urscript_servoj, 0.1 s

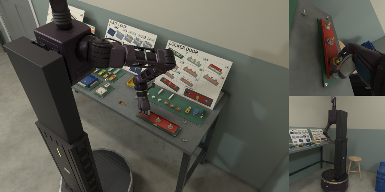R joints 70 31 -136 98 78 -73 -152, 290 -228 823, 0 -1 -100, -64 -77 0, 14, tips 14 21 91, 14 57 92, 5 38 52, -8 36 47, -18 35 42. Torso joints 808. Base. Camera -445 -742 1803, 59 43 -68, 59 -81 0
servoj([1.2282, 0.5412, -2.3703, 1.7115, 1.3567, -1.2763, -2.6594])
rq_move(211)
set_thumb([0.014, 0.021, 0.091])
set_index([0.014, 0.057, 0.092])
set_middle([0.005, 0.038, 0.052])
set_ring([-0.008, 0.036, 0.047])
set_little([-0.018, 0.035, 0.042])
set_torso([0.808])
set_base([0.000, 0.000, 0.0000])

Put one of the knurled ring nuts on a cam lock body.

servoj([1.2245, 0.5396, -2.3701, 1.7065, 1.3559, -1.2746, -2.6611])
rq_move(255)
set_thumb([0.015, 0.026, 0.088])
set_index([0.016, 0.049, 0.089])
set_ring([-0.009, 0.035, 0.047])
set_base([0.000, 0.000, -0.0001])
